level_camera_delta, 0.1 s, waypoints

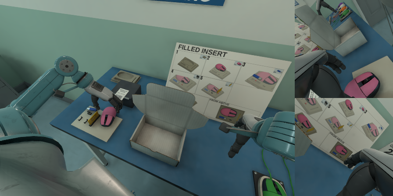R 282 379 180, 0 100 0, 59 0 81, 96, tips 15 -12 123, 21 106 124, 4 106 125. L -173 431 343, 0 100 0, -99 0 13, 77, tips 15 -1 124, 22 -93 126, 4 -92 125. Base. Head 36 47. Camera 502, 0 73 69, 100 0 0

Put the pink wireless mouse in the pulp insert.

R501499501 L500520500500500500499t500500500i500500500m500500500 B500500500
